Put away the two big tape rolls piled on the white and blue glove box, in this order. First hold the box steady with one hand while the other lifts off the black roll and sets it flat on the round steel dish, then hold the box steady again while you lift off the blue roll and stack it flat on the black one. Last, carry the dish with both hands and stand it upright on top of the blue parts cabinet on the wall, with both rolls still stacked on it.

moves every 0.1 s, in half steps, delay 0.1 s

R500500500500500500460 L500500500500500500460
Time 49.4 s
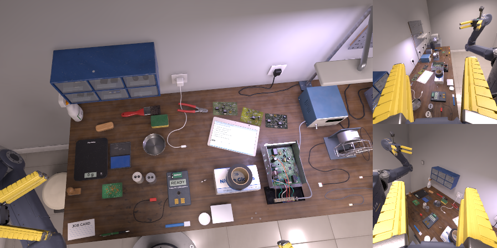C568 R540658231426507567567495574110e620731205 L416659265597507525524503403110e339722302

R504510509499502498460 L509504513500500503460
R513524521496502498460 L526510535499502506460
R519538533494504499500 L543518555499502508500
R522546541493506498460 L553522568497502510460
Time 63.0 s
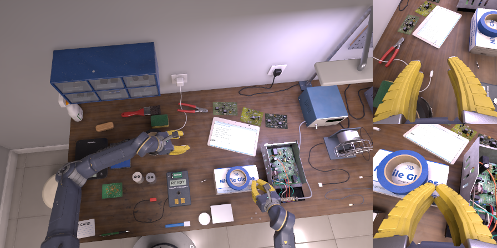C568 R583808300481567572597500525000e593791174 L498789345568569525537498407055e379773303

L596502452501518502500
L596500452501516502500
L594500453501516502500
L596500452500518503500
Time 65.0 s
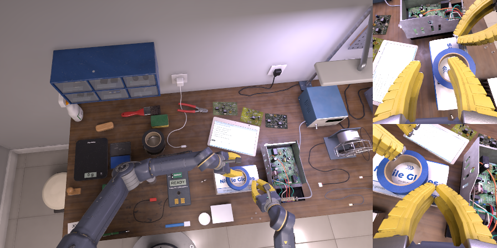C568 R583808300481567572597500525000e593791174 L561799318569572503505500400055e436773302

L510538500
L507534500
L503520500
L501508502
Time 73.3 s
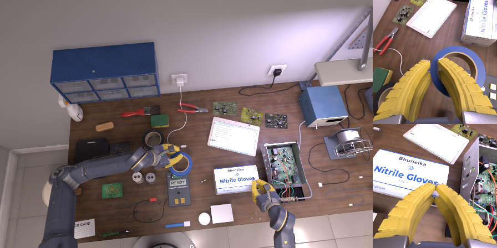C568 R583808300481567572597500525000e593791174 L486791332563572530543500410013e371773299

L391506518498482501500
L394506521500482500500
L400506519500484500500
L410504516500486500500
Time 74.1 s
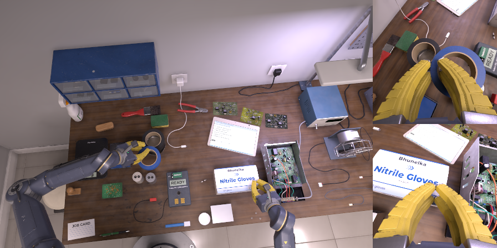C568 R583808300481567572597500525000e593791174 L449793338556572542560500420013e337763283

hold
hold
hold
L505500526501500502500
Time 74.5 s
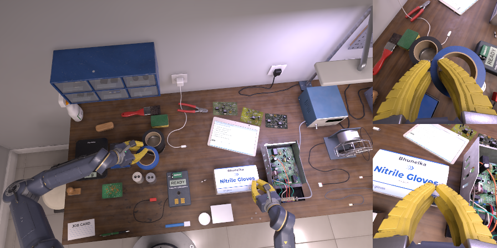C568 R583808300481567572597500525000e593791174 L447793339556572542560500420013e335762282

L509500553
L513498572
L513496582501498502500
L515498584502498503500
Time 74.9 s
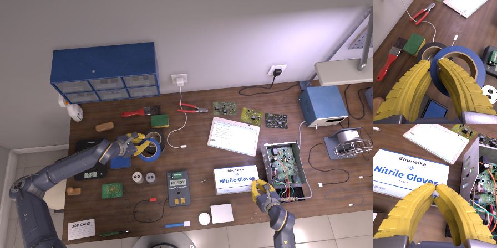C568 R583808300481567572597500525000e593791174 L449793348555572542560500420013e340763286

L514500577
L508512558501500502500
L506528538
L503534518
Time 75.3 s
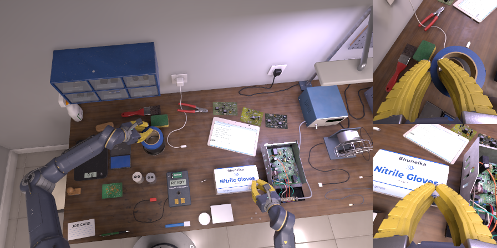C568 R583808300481567572597500525000e593791174 L452795365554573543560502420013e348764292

L501532504
L499526498
L499518498
L500508500
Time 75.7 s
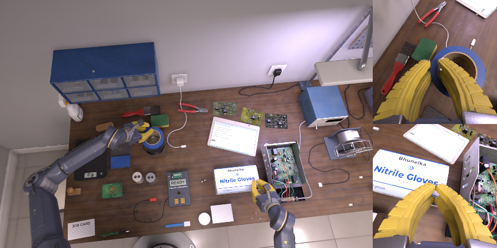C568 R583808300481567572597500525000e593791174 L452801366554573543561502420013e350767291

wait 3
L500500500500500500540
L500500500500500500540
L500500500500500500540
L500500500500500500540
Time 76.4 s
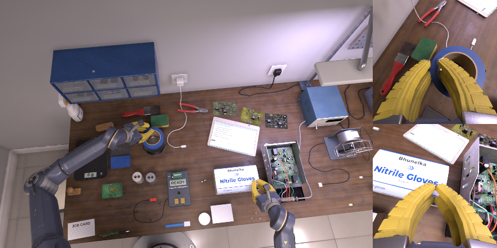C568 R583808300481567572597500525000e593791174 L452802366554573543561503420013e350767291

L500500500500500500539
hold
hold
hold
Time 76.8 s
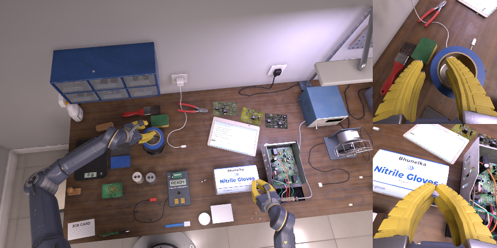C568 R583808300481567572597500525000e593791174 L452802366554572543561503420046e350767291

R499496498 L499494498
R501476494 L499480498
R503452490 L496464498
R503438488 L495454496
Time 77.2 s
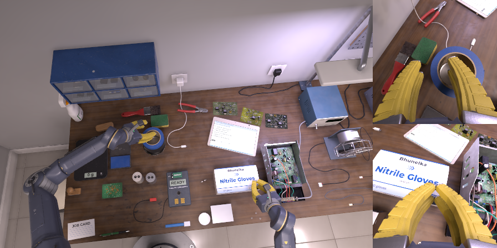C568 R583806299481567572597500525000e594790174 L452800366554573543561503421055e350767291

R503432488 L495452496
R503428488 L496450495
R503444490 L495460496
R502472496 L498480497
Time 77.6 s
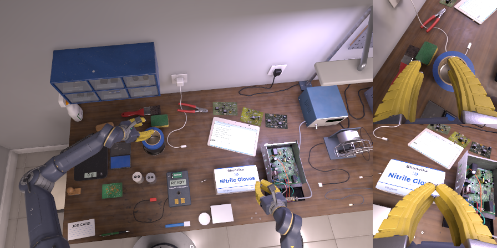C568 R584792296481567572597500525000e600784174 L451790365554572543561503421055e348762293

L500496500
hold
hold
R488492507e492508513 L494500495498494494460
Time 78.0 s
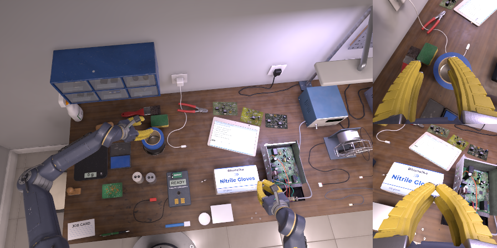C568 R584789296481567572597500525000e602782174 L450787365554573543561503421055e347760294

R476484515e492508523 L486500491496490488460
R467478519 L479500488495486484460
R465476521 L477500485496482481500
R461474524 L473500483496480478460
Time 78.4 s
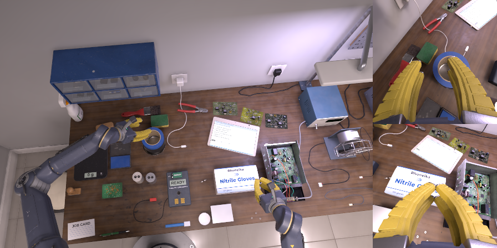C568 R580786298481567572597500525000e601783178 L448787363556569545566496425050e344762290

R457470526 L470504483495480476462
R455468526 L471508481494480475500
R455468526 L471510481494480475500
R459472525 L471512484495480476500
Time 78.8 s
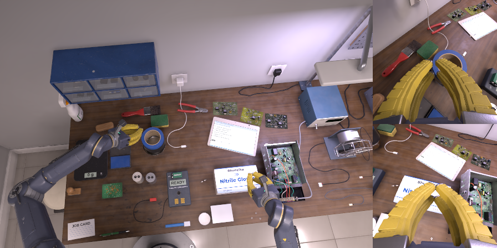C568 R571780304481567572597500525000e600782188 L442788359560561551574481436000e337767280

R462474523 L474516485496480478500
R467478519 L477516485496482481500
R470480517 L479514485495484484500
R476484515e490500530 L484510489497488485500
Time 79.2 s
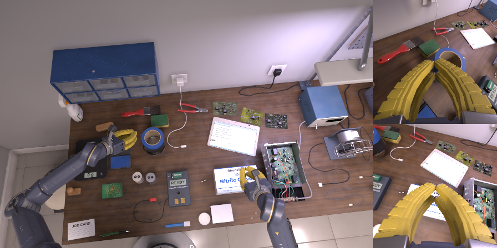C568 R562774308481567572597500525000e599780197 L436791356562553558578467447000e333773269

R483486510 L487510492497492490500
R490492507 L493506498498494494500
R495498504
hold
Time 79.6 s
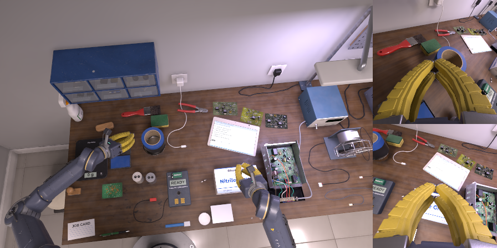C568 R558771311481567572597500525000e598779202 L433793354562550561579459454000e332777262

hold
hold
R495502504
R481506511500494503500e497500510
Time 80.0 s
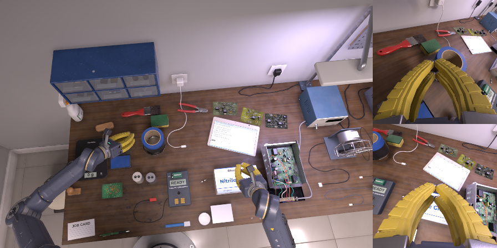C568 R558771311481567572597500525000e598779202 L433793354561550561579459454000e333777262

R459512522500488507500e494498519
R438518534500482510500e490496530
R415522543498478514500e485494543 L499500498
R395524550499474518500e480490554
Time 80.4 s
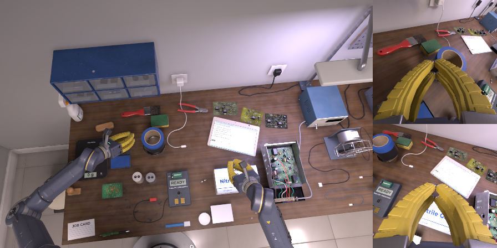C568 R548774316470566569594505535000e596779206 L433793354561550561579459454000e333777262

R384524551498470521500e477486559
R372526552498470524500e474482566
R366526551499472526500e471478569
R368526550497476527500e468474571
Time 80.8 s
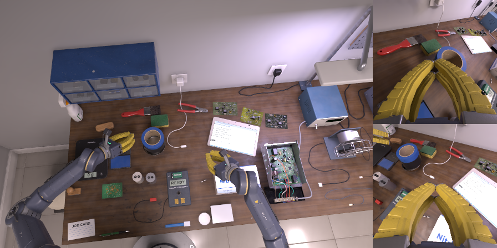C568 R522780327447561559582520553000e591776219 L433793354561550561579459454000e333777262

R375524550495480526500e466470572
R387524549493486525500e465466571
R401524548495492524500e467464567
R418526551497498520500e466462562
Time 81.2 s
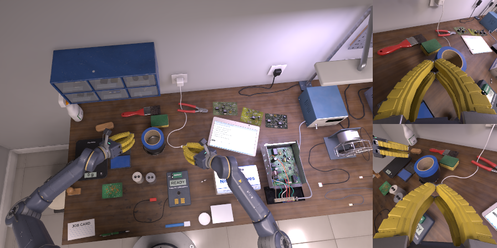C568 R496785338430552549570537562000e584769235 L433793354561550561579459454000e333777262

R435524550496502515500e467462557
R451522548497506512500e470464550
R467520547499508508500e474466542
R479518543499508506500e478470534
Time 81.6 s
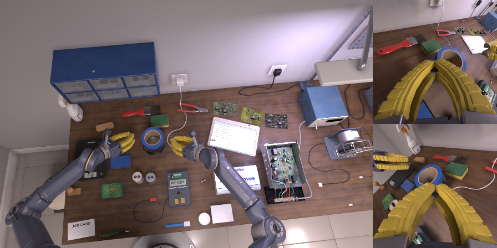C568 R483790348425545549566546559000e577762247 L433793354561550561579459454000e333777262

R488512534500508503500e482476526
R495508524500506503500e489482518
R497504512
R500502507500502500500
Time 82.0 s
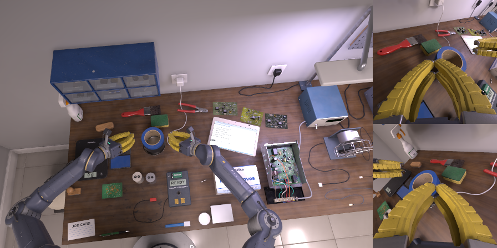C568 R481793354426543552567548556000e573757253 L433793354561550561579459454000e332777262

hold
hold
R499504498 L501504502
R495524504 L506524505
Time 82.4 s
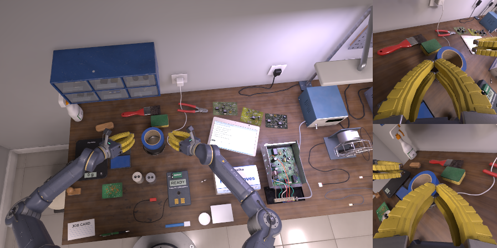C568 R481793355427543552568548556000e572756253 L433793354561550561579459454000e332777262

R490548507 L510546507
R487562509 L513562511
R487564509 L512566509
R489562508 L510562507
